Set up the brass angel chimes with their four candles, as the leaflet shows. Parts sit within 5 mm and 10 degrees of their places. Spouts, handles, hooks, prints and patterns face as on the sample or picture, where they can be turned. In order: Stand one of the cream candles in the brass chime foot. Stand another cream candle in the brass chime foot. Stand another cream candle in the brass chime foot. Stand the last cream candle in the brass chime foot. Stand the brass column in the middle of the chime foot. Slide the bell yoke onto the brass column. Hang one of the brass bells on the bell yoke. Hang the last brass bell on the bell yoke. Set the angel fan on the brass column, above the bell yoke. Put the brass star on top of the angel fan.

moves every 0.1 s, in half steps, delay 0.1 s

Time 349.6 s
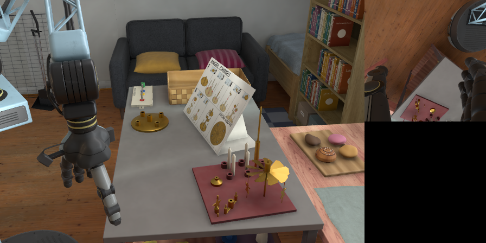C529 R446634408501600500439500579152t500408676i530590678m500590678r470590678e412501498

hold
Ri500503499r500503499
Ri500513494r500513494
Ri500520490r500520490
Ri500527483r500527483
Ri500521485r500521485
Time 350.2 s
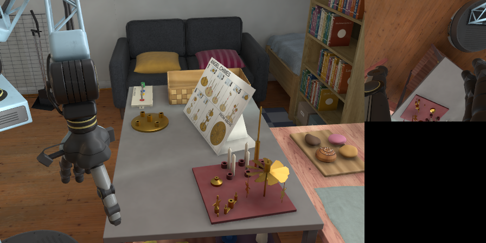C529 R446634408501600500439500579152t500408676i530606671m500590678r470606671e412501498

Ri500513490r500513490
Ri500507494r500507494
hold
Ri500501499r500501499
R507498507500496500500t500504500m500497500
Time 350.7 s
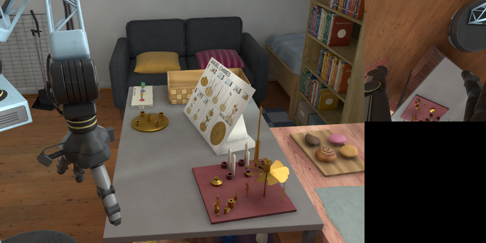C529 R446634408501600500439501579152t500407676i530624657m500590678r470624657e412501498

R518496515500492500500t500507500m500493500
R537492531500484500500t500510500m500490500
R555488546500476502500t500510499m500490499
R569484559502472502500t500509499m500490499
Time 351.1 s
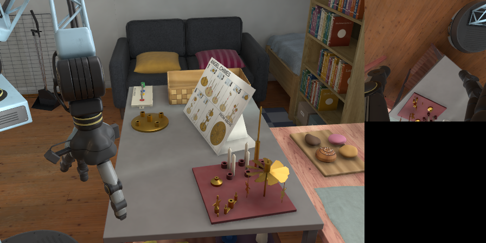C529 R450633412501600500434501575145t500415676i530625657m500582679r470625657e412501500

R576484566502468502500t500508500m500490500
R578482565502466502500t500507500m500490500
R579482567502466502500t500506500m500490500
R581484569500466500500t500507500m500489500
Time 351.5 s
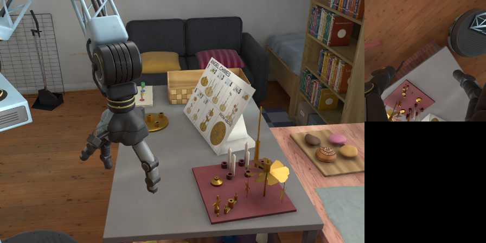C529 R466630425499600501419498558121t500425676i530625657m500569678r470625657e413501507

R581484567500466500500t500507500m500489500
R581482567502466502500t500508499m500495500
R578482565502466502500t500509499m500496500e512510514
R579484567502466500500t500509500e512512514
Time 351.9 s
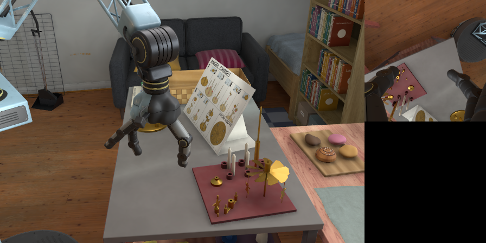C529 R483626439497600501407497535101t500433676i530625657m500557678r470625657e416503513

R579484567500468500500t500499500i500499501m500494500r500499501e516516516
R581484567500466502500t500507501i500495505m500483499r500495505
R581484567500466502500t500501500i500500499m500501500r500500499
R579484567502466500500t500504500i500501499r500501499
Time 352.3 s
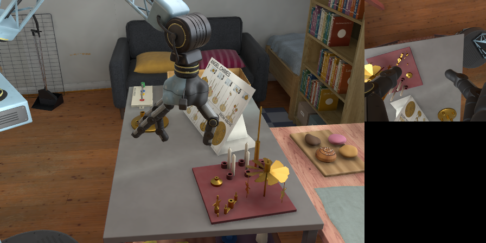C529 R501622454495600500401495511088t500438676i530623658m500550678r470623658e420507516

R579482567502466500500t500503499m500508500
R578482565500466500500t500502500m500503500
R581484567500468500500
R576484566500468500500m500501500
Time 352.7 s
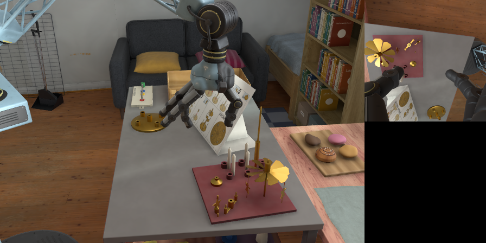C529 R518618468494600499401494485089t500442676i530624657m500555678r470624657e425513520

R572486562500470502500
R558488548500476500500
R541494534502482500500
R521494519502490500500
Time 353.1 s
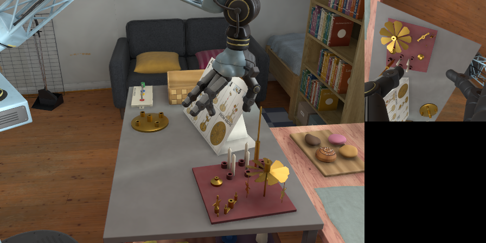C529 R533615481493600497407492464090t500442676i530624657m500555678r470624657e432521522

hold
hold
hold
R500502502m500499500
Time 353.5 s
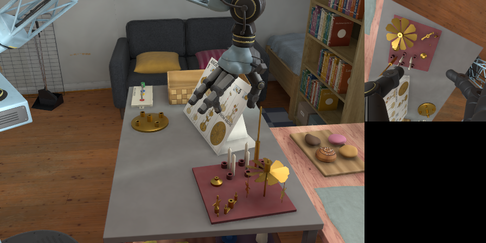C529 R536615483493600497409493460090t500443676i530624657m500555678r470624657e434524521

R501512510500496498500t500503500m500496500
R501526520500492498500t500507500m500492500
R501546536500486500500t500510500m500490500
R503566550500480500500t500511500m500489500
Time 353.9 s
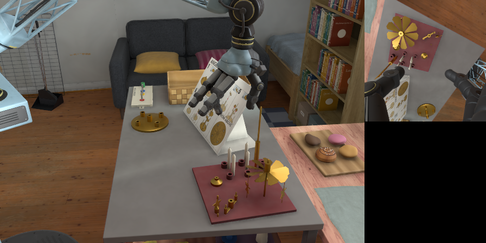C529 R536617485494600497410494457084t500445676i530624657m500552678r470624657e433523523

R507580560500476500500t500511500m500489500
R505582564500476500500t500512500m500490500
R505582564500476498500t500503499m500495499
R505584564500474498500t500511498i500495504m500484497r500495504
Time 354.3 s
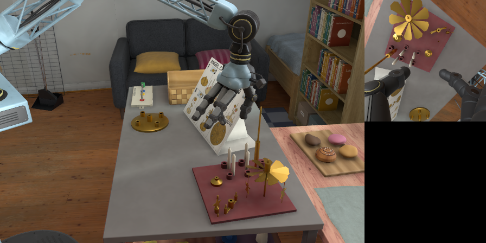C529 R537633497494600496418493443058t500458676i530624657m500539678r470624657e436528528

R503586564500474498500t500502500i500501500m500498500r500501500
R505586560500476498500t500504500i500501499m500497500r500501499
R504584552500476500500t500500501i500503498m500505502r500503498
R504580542500478500500m500503501
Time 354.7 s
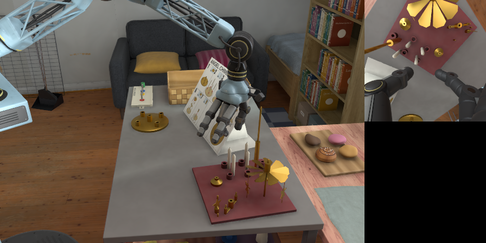C529 R538652511496600495430493429045t500463675i530623658m500531677r470623658e439535535

R502564524500484498500
R499542510500488498500
R499518504
hold
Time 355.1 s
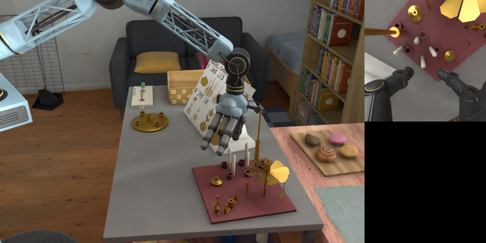C529 R539665517496600494441493420048t500463676i530625657m500534678r470625657e442541537

hold
hold
hold
hold
R498512500t500504500m500497500
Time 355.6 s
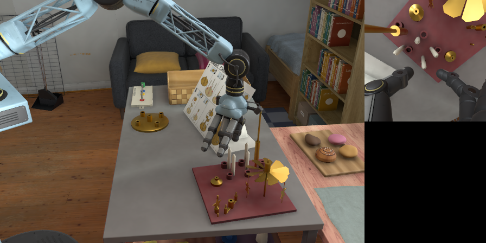C529 R539666517497600494441493420048t500463676i530625657m500534678r470625657e442542537

R498524500t500508500m500493500
R498538500t500510500m500490500
R500544500t500511500m500489500
R500540500t500512500m500489500
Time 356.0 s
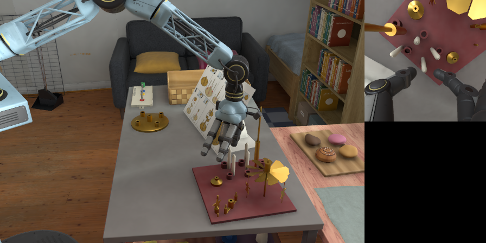C529 R539672517497600494441493420032t500471676i530625657m500526678r470625657e443544537

R500530500t500512500m500489500
R500516500t500506498i500499501m500492497r500499501
Rt500501500i500499500m500499500r500499500
Rt500502500m500499500
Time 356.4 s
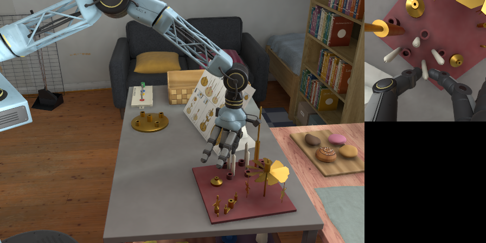C529 R539678517497600494441493420010t500482676i530624657m500515677r470624657e445548538

Rt500509497i500497502m500489496r500497502
Rt500516494i500495505m500477490r500495505
Rt500519491i500493506m500472486r500493506
Rt500516493i500492506m500475488r500492506
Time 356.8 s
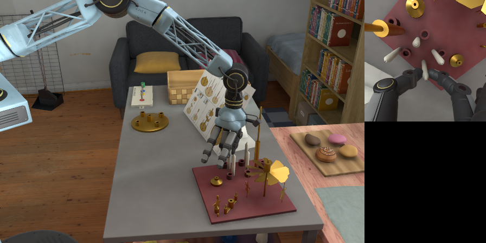C529 R539678517497600494441493420006t500484675i530621660m500514677r470621660e445548538

Rt500515494i500492506m500477490r500492506
Rt500514494i500492505m500479490r500492505
Rt500513495i500492505m500479491r500492505
R500498500t500512495i500492505m500481492r500492505
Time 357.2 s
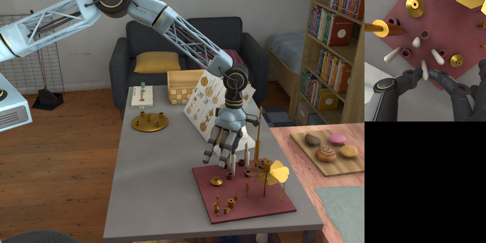C529 R539678517497600494441493420006t500484675i530610668m500514677r470610668e445548538

R500486500i500492505r500492505
R500470500i500492505m500482492r500492505
R496458503t500511495i500493504r500493504
R489456508500498500500e485464496
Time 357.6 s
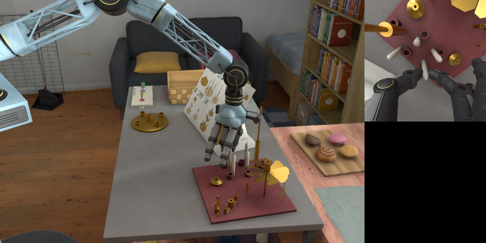C529 R539674517497600494441493420007t500484675i530600674m500514677r470600674e444546538

R466464527500492500500m500483493e475450510
R442472547500488500500t500511496
R422482564500484500500i500499500r500499500
R413488569500482500500
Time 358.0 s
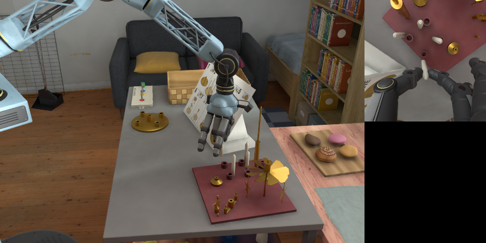C529 R530667524498600494446494416007t500484675i530597676m500514677r470597676e438536540

R411492570500484502500
R411494570500484502500i500498501r500498501
R413494569498482502500
R413494569498482500500
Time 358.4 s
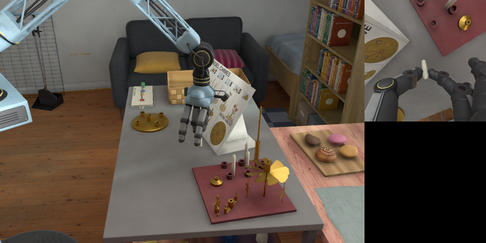C529 R511665539499600494457494410007t500484675i530596676m500514677r470596676e427522549

R411494572500482500500t500510496m500484494r500499500
R411494572500482502500
R416494573500482502500e451464527
R421496578500482502500m500485493e453470527
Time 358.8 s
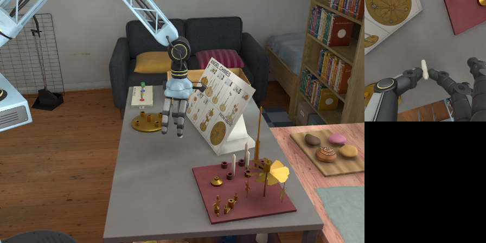C529 R492664554500600493470494405007t500484675i530595677m500514678r470594676e415513556

R427494583498482502500t500509496m500486494e454476533
R434494589498484500500
R439494596500484500500
R444496597500482502500
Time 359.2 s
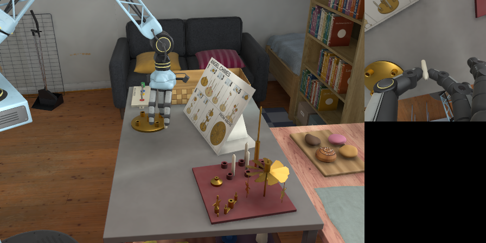C529 R477663573501600493482493402007t500484675i530595677m500514677r470594676e405507564

R448496597500482502500
R448496599500482500500
R448496599500482500500
R448496601500482500500
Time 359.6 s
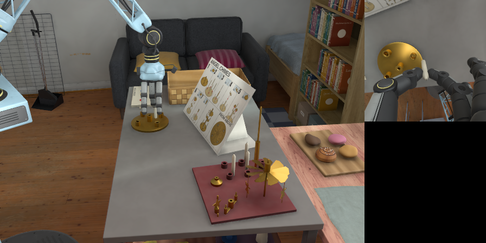C529 R465662594502600493496493400007t500484675i530595677m500514677r470594676e396506573

R448496599502482502500
R448498599502484500500e470504533
R451508592500484500500e475512536
R457522581500486500500e483520539
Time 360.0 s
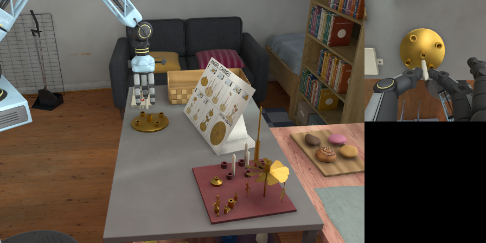C529 R454662616503600493509493401007t500484675i530595677m500514677r470594676e388506581

R472532555500490500500
R486532526
R495520507502498500500
R500508500
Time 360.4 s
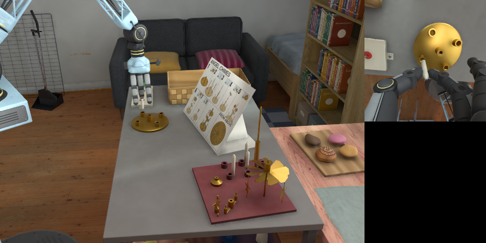C529 R449668626503600493515492401007t500484675i530595677m500514677r470594676e386511589

hold
hold
R500500500
R500502500
R498506500
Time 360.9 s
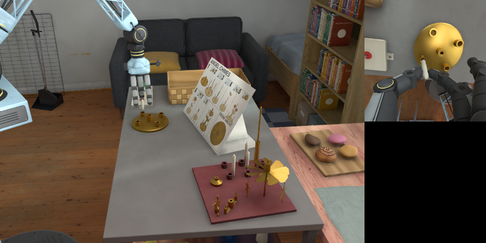C529 R449669626503600493515493401007t500484675i530595677m500514677r470594676e387511589

R498510502498500502500
R498510502
R500510500
R498510500
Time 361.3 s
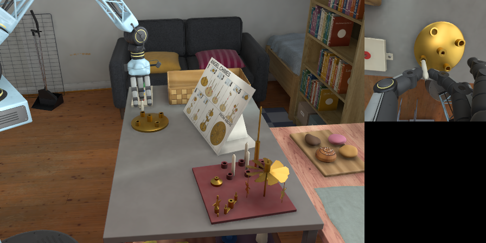C529 R449670626502600493515492401007t500484675i530595677m500514677r470594676e387513590

R498510500
R500510500
R500510500
R500510500
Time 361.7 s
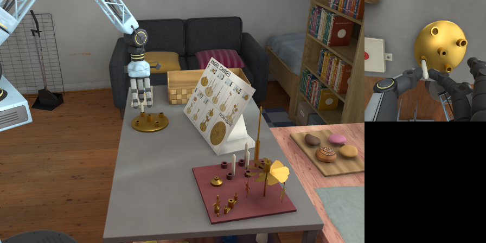C529 R448673626502600493515492401007t500484675i530595677m500514677r470594676e388514591

R500510500
R500512498
R500516500t500510496m500483493
R500516500m500482492
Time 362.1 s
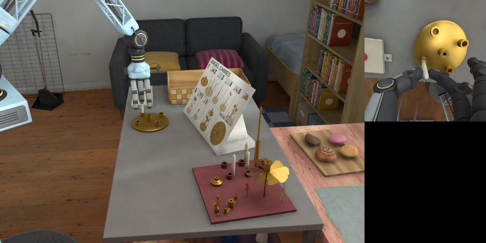C529 R449674626502600493515493401007t500484675i530595677m500514677r470594676e389515591

R500518498t500511496m500481492
R498520498t500512495m500480491
R500500500t500513495m500479491
hold
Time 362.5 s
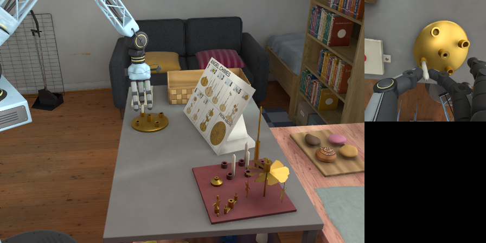C529 R449675626502600493515493401006t500485675i530595677m500514677r470594676e389516592

hold
hold
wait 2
R498500498t500515494m500476489r500501500
R498502498t500519491m500471485
